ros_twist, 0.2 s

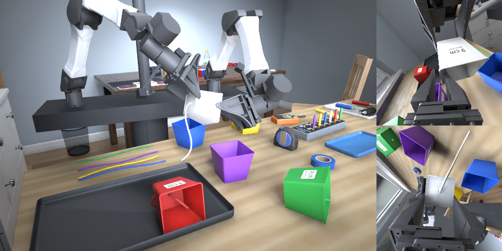R 458 68 192, 8 74 -67, -89 -25 -38, 65. L 495 135 171, 20 -97 -17, -89 -11 -43, 22. Camera 1145 -143 364, -90 26 -34, 29 96 -3

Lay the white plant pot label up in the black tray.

right_twist: {linear: {x: -0.005, y: -0.021, z: 0.025}, angular: {x: -0.16, y: 0.12, z: -0.22}}
right_gripper: {position: 0.061}
left_twist: {linear: {x: -0.009, y: 0.046, z: -0.012}, angular: {x: -0.01, y: -0.02, z: -0.06}}
left_gripper: {position: 0.022}
